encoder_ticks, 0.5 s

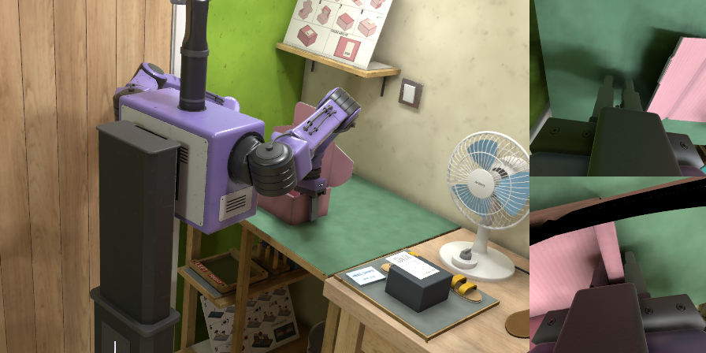R joints 111 -3 36 77 -34 -66 82, 521 -49 21, -1 -16 -99, -15 -98 16, 22. L joints 96 48 57 68 -48 -78 27, 581 378 25, -1 -7 -100, -13 -99 7, 15. Torso joints 816. Base. Camera -941 -1041 864, 72 58 -38, 66 -75 10
3307,2009,2462,2920,1660,1301,2981,22,3144,2593,2697,2817,1505,1163,2360,15,816,0,0,2048

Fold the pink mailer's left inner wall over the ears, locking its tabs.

3270,1996,2453,2882,1661,1291,2970,19,3127,2573,2700,2788,1510,1171,2343,15,815,0,0,2048
